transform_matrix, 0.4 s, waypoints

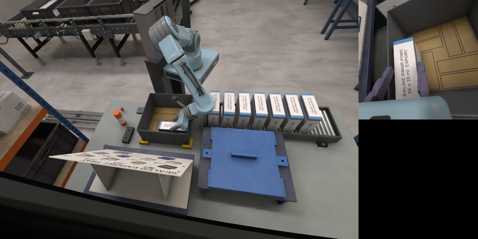R 228 -477 133, -70 -35 -62, -35 93 -13, 54. Base. Camera 569 -849 813, -38 46 -80, 85 51 -12
matrix: -0.622 -0.354 -0.698 0.228 -0.132 0.926 -0.353 -0.477 0.772 -0.128 -0.623 0.133; gripper: 0.054
base: 0.000 0.000 0.000

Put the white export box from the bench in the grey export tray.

matrix: -0.608 -0.424 -0.672 0.250 -0.187 0.898 -0.398 -0.463 0.772 -0.116 -0.625 0.165
